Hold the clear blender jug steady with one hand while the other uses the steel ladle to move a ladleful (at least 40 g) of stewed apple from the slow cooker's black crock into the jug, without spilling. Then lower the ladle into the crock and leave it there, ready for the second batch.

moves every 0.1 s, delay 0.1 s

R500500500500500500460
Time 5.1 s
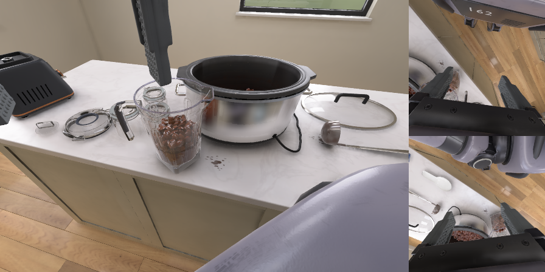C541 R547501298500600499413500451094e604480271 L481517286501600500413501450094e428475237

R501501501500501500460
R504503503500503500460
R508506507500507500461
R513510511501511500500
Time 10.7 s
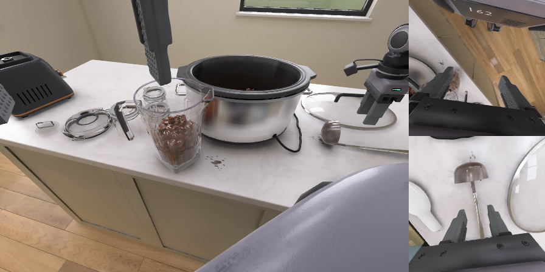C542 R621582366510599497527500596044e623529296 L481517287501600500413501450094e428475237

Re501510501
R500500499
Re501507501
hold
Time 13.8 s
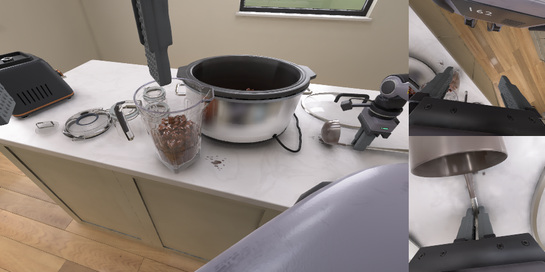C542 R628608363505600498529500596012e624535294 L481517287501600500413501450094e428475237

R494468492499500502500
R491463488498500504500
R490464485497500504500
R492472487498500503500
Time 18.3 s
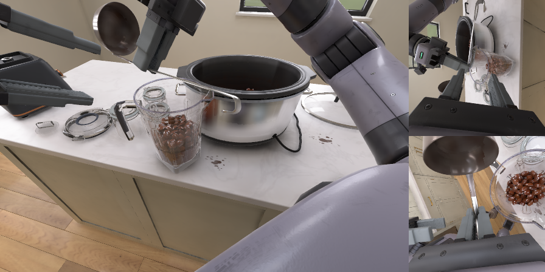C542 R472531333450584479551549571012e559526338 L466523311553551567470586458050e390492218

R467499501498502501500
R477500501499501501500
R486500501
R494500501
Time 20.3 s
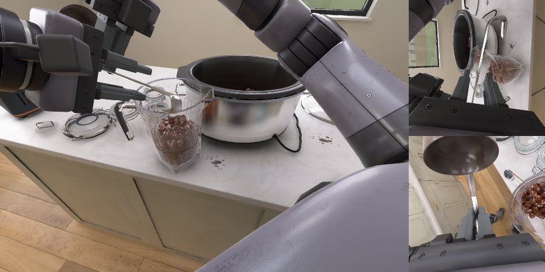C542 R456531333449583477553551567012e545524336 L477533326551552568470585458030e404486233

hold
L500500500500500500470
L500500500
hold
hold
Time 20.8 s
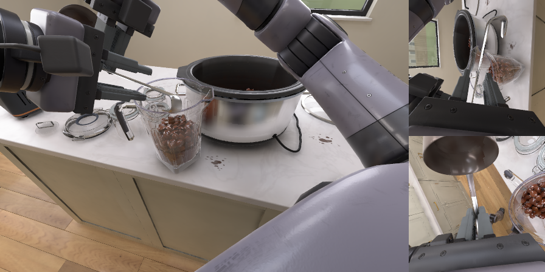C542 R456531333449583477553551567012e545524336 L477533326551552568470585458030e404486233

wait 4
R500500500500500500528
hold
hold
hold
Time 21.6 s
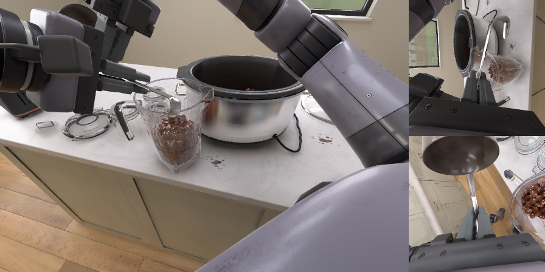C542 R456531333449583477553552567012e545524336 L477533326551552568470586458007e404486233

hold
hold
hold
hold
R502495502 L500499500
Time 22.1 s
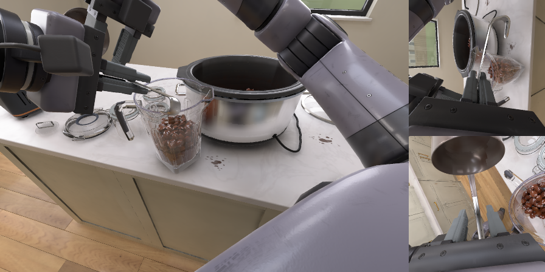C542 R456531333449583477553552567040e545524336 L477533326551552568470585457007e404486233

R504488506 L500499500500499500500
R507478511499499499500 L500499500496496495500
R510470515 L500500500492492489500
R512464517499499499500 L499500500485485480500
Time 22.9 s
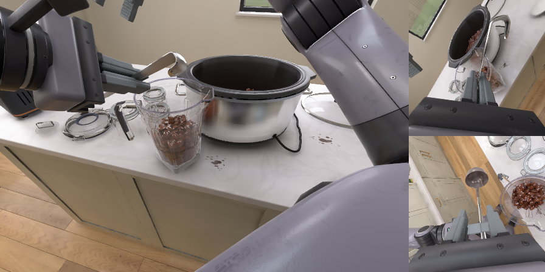C542 R464511342452584474553552567040e542511332 L477533326551552568519570431007e407483232

R536478487498498497500e528479495 L500500500474473465500
R537486481498497497500e532487497 L500500500474473465500
R535495477497497497500e533496500 L500499500474473466500
R531506473497497496500e534504502 L500500500474473466500
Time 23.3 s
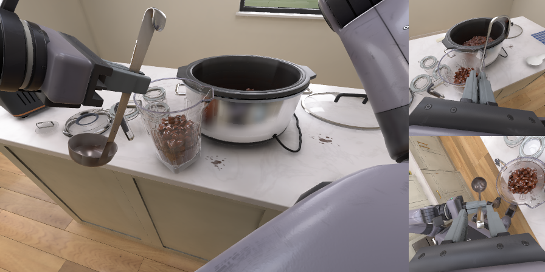C541 R481502336456584470552552568040e552504330 L477533326552552568576508436007e410480231

R529515469497497496500e534510503 L500500500474473466500
R528521467497497496500 L500500500473473465500
R527523466497497497500 L500500500473473464500
R524523467497497497500 L500499500474473465500
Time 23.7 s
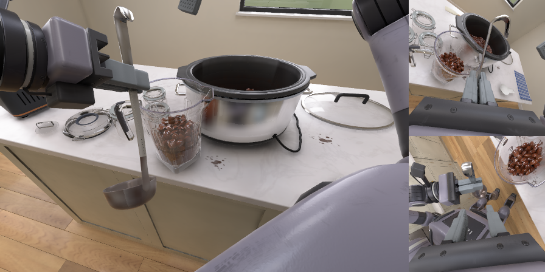C542 R493508323462585465552552568040e566507331 L477533326552552568582448478007e413478230

R520523469497497497500 L500500499474474467500
R512521475498498498500 L500500500477478471500
R505521482498498499500 L500500500481481475500
R500516489499499499500 L500500500486485481500
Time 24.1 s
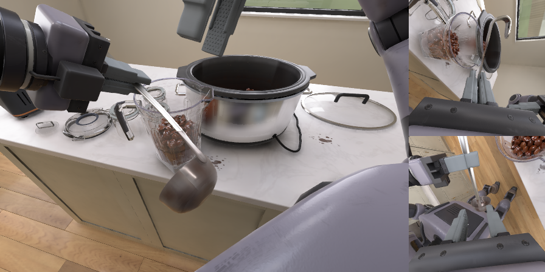C541 R500516312465585461552552568040e576513332 L477533326551552568553418522007e416476229

R498511494 L500500500489490486500
R498505497 L500500500494495493500
hold
hold
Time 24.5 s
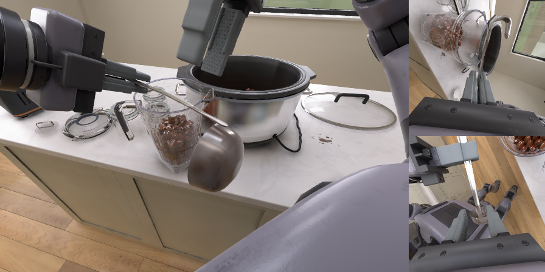C542 R500521309466585460552552568040e578515332 L477533326551552568530415543007e417475229

hold
R496506499501500501494
R491514497503500503500
R487524495506501504500
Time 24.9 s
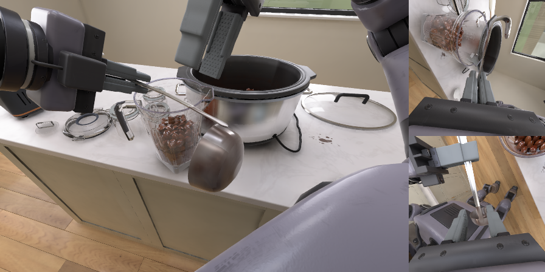C541 R499522309466585461551552568040e578516332 L477533326551552568531415542007e417475229

R484529493507501504500
R485529492505501503500
R487526492
R491519493
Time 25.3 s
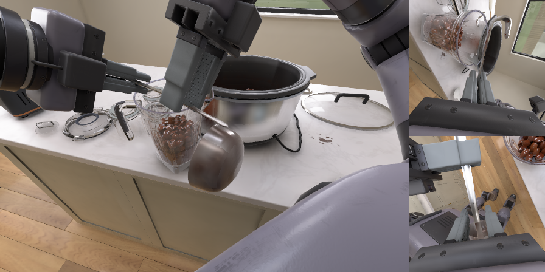C541 R492534305461586468550549572034e578519333 L477533326551552568531415542007e417475229

R494513495500500501500
R497506497
hold
hold
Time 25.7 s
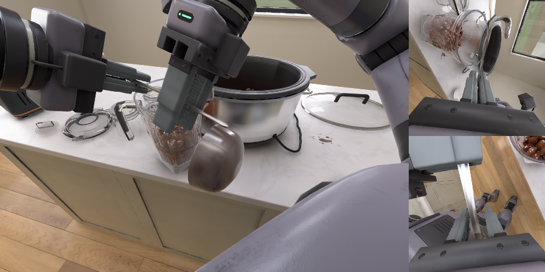C542 R490539303460586468549549572034e577521334 L477533326551552568531415542007e417475229

R500500500500500500466
hold
hold
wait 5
L500500499500500499533
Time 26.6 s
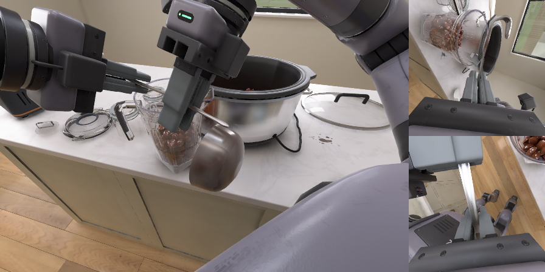C542 R490539303460586468549549572016e577521334 L477533326551552568531415542007e417475229

hold
hold
L500499500
hold
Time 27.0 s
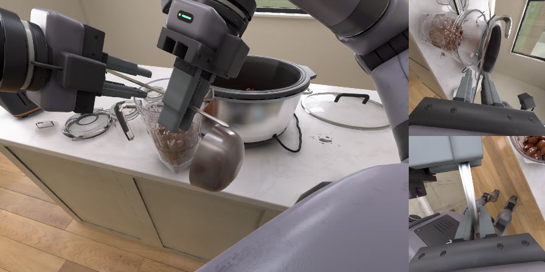C542 R490539303460586468549549572016e577521334 L477533326552552568530415542022e417476229

hold
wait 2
R502499503 L497498496
R504499507e506499498 L494494491
R509499512501500500500 L488489485500500501500
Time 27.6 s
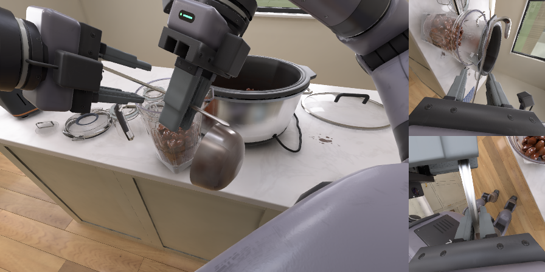C542 R491539304460586468549549572016e577521334 L476532325552552568530415542040e416475228

R514498518502501500500 L485486481500500502518
R520496526505504500500 L484490482501501504500
R524494533508506500500 L484497488503501506500
R529490538512508499500 L486507498505501510500
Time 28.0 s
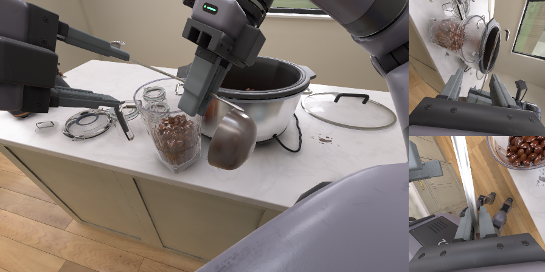C541 R496538311459587472551547572016e583522332 L470528319550553568533415542055e414473219

R532488541514510499500 L488514505506502513500
R534486543516511500500 L491518509506502515500
R534487543516511500500 L491519510506502515500
R533486541516511499500 L491519510506502515500
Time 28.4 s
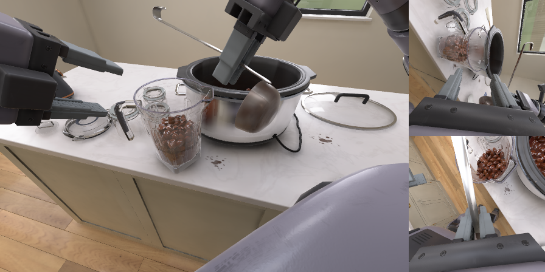C542 R510533330457590498562531572016e594523327 L465534320542556572550420533058e416472219

R533486541516511499500e520499486 L490520510507502515500
R533487541516511500500e519501486 L490519510507502515500
R532489542515511500500 L490518509506502515500
R529492543513510499500 L490518509506501515500
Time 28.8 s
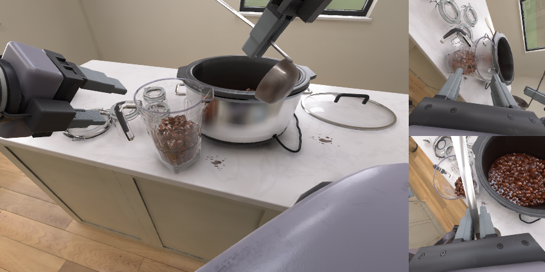C541 R524528348459588525573514567016e602523321 L461542324532557576568430524058e420472224

R525495545510509499500 L490519510507501515500
R522499548507507499500 L490519510507502515500
R519503551505506499500 L490518510506502515500
R517505552504506499500 L491518510506502515500
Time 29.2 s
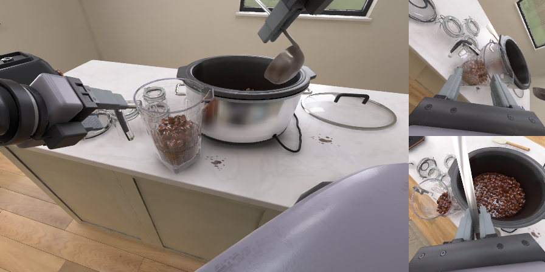C541 R534526365464584540580506560016e605525319 L457549328523555580580443516058e427472230

R516507552504506499500 L491518510507502515500e512506518
R513511547503505499500 L490517510507502515500e502510519
R511516542501504498500 L489518509506501515500e497512520
R508524532498503497500 L490518510506501515500e495514520
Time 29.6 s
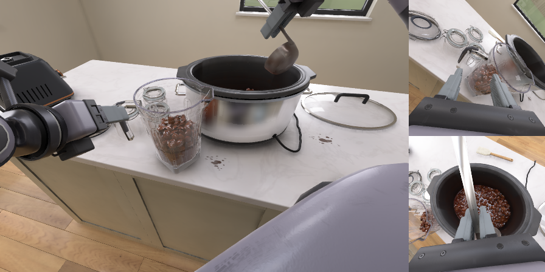C542 R541530388469583547585502553016e602526322 L453557332513551585592463508058e431474238

R505533524496502497500 L491518510507502515500e493516520
R503539516495501496500 L491518510507502515500e492518520
R502543511494500496500 L491517509506502515500e491519520
R500540507494500496500 L492516508506502514500e490519518
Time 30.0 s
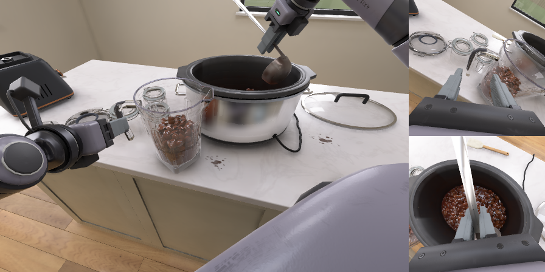C542 R544545397475587542586500551016e600528324 L449565336504544590599483503058e428481246

R500535506494500497500 L493514508505502512500e490518515
R500524504496500497500 L494510506504501509500e492514511
R501515502497500498500 L496506504503501505500e495509507
R501507500 Le498505503
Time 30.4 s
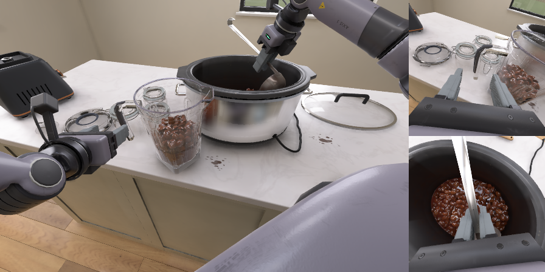C542 R544558399479591536586500551016e598531325 L446570339500539592600499500058e425489253

L500501500500500501500
hold
hold
hold
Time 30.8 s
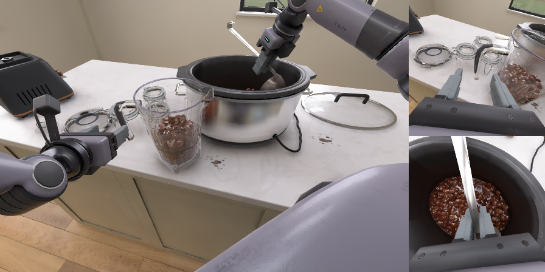C542 R544559399479591535586500551016e598532326 L446571340500538593600500500058e425489254

hold
L500503507500500498492e488509503
L501506516500500496500e480519507
L500511525500500494500e476529511
L500513531500501494500e478534513
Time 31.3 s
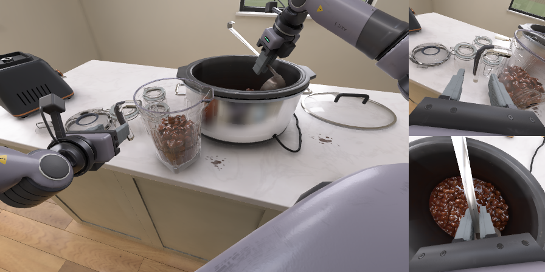C541 R544559399479591535586500551016e598532326 L446572344501538592600496500050e421493255

L501513531e484534513
L501510528501500498500e491529512
L501508521e496521509
L500505514500500500500e498514506
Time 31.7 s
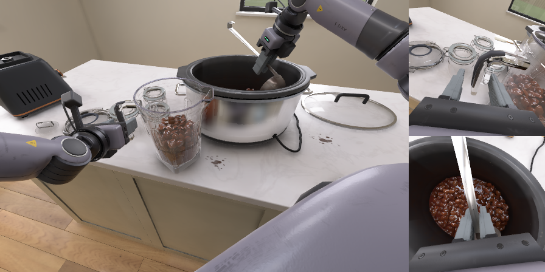C542 R544559399479591535586500551016e598532326 L447577356503537593600491500050e414506260

R500500500 L501503506
hold
L500500500
hold
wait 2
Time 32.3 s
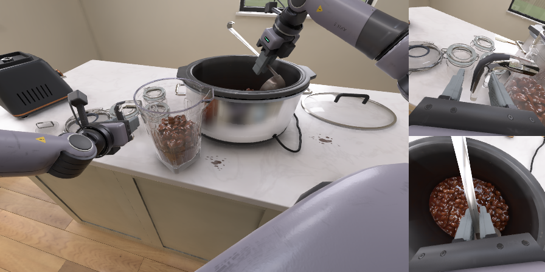C542 R544559399479591535586500551016e598532326 L447579359503538593600491500050e414510262

L500500500500500500460
L500500500500500500460
L500500500500500500460
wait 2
L498500500500499500469
hold
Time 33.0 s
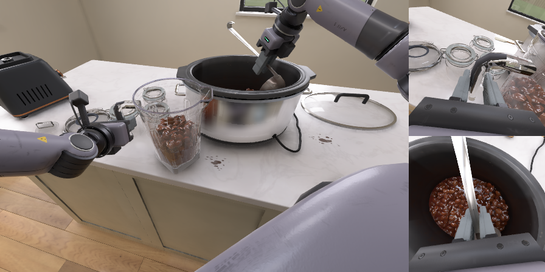C542 R544559399479591535586500551016e597532326 L447578359503538592600492500029e414510262

hold
hold
hold
hold
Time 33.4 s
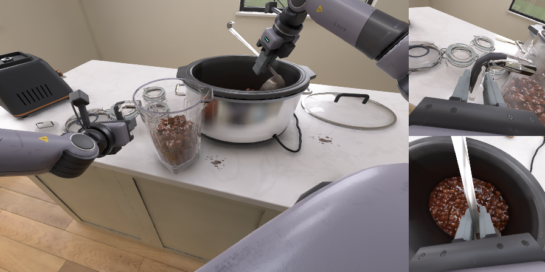C542 R544559399479591535586500551016e598532326 L447578359503538593600492501029e414510262

hold
R500507498
R500516497499500499500
R500524497498500499500
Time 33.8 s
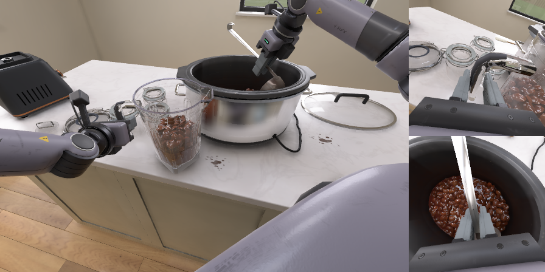C542 R544560399479591535586500551016e598532326 L447578359502538593600492501029e415510262

R499527497498500499500
R499526499
R498521501
R497517503501500501500
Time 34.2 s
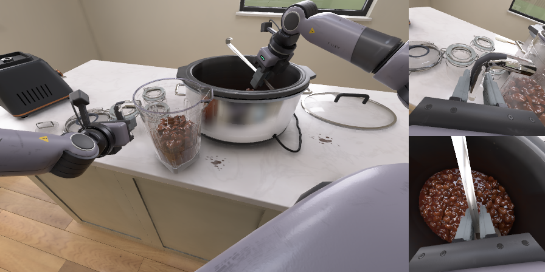C542 R544571398480592533586500551016e599535325 L447578359502538592600492501029e414510262

R497515505
R497512506502500501500
R497510507
hold
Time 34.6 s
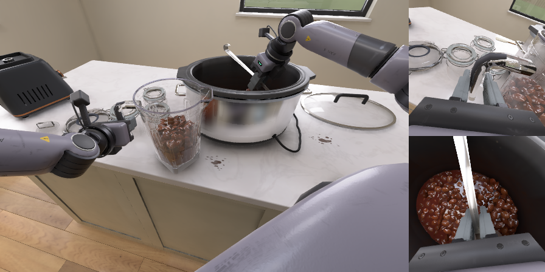C541 R543574401478591536586500551016e599536326 L447579359502538593600492501029e415510263

hold
R500510502
hold
R500509502
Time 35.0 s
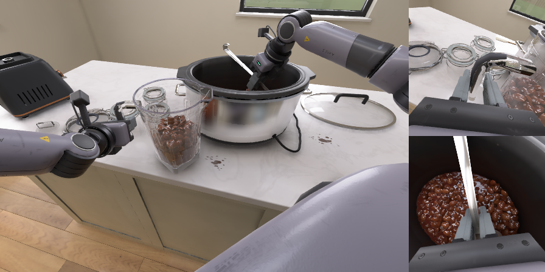C541 R542574401478590537586500551016e599536326 L447579359502538593600492501029e415510263

hold
hold
hold
hold
